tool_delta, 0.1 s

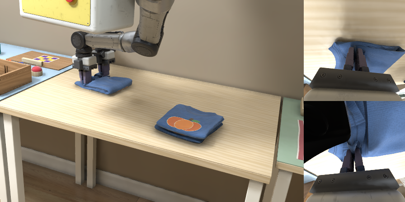R -246 514 1428, 9 99 -6, 84 -10 -53, 8. L -180 513 1536, 9 99 -5, 84 -10 -53, 9. Base. Camera 1325, 3 38 92, 100 -8 0

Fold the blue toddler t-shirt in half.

R500500500500500500522 L500500500500500500522 B500500500
